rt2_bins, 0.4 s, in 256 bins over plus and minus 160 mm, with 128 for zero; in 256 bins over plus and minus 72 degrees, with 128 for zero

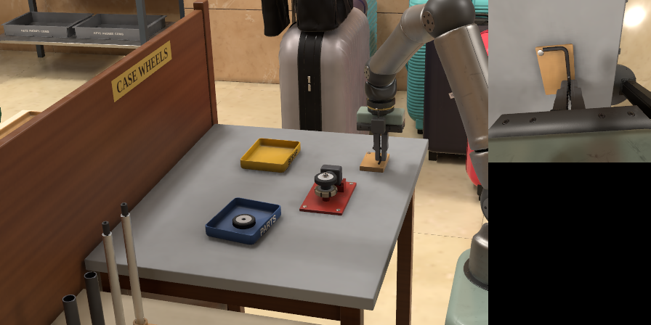R 361 -368 37, -1 -1 -100, -100 -1 1, 4. Base. Camera 29 1478 885, 32 -85 -42, -94 -33 -6

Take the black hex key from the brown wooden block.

0 138 172 157 127 157 145 255 128 128 128
